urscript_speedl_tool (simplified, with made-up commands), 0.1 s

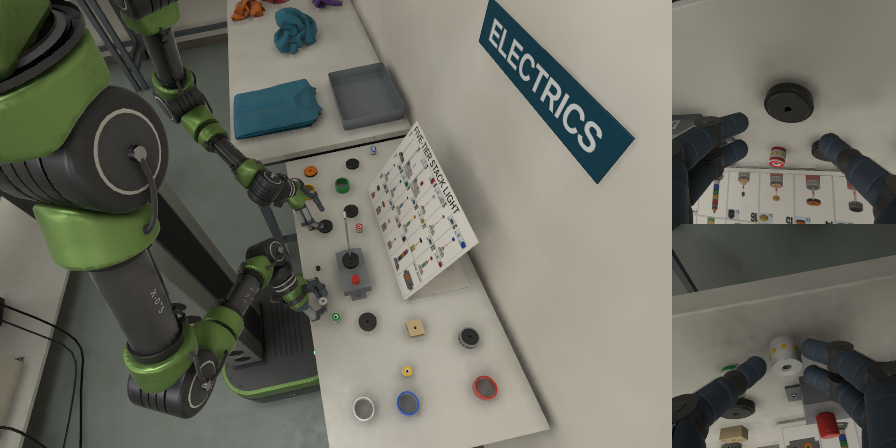R -128 920 361, 44 89 13, -14 -7 99, 27, tips 0 -22 145, 12 21 146, -12 22 146. L -138 886 630, 48 87 -13, 11 8 99, 55, tips 0 36 146, 12 -35 146, -12 -35 146. Base. Camera 947, -8 83 56, 100 9 0

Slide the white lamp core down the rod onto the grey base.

right: speedl(in_tool([0.000, 0.000, 0.000, 0.00, 0.00, 0.00]), a=5)
right: rq_move(195)
right: set_thumb([0.000, 0.000, 0.000])
right: set_index([0.000, 0.000, 0.000])
right: set_middle([0.000, 0.000, 0.000])
left: speedl(in_tool([0.000, 0.000, 0.000, 0.00, 0.00, 0.00]), a=5)
left: rq_move(144)
left: set_thumb([0.000, 0.000, 0.000])
left: set_index([0.000, 0.000, 0.000])
left: set_middle([0.000, 0.000, 0.000])
set_base([0.000, 0.000, 0.00])
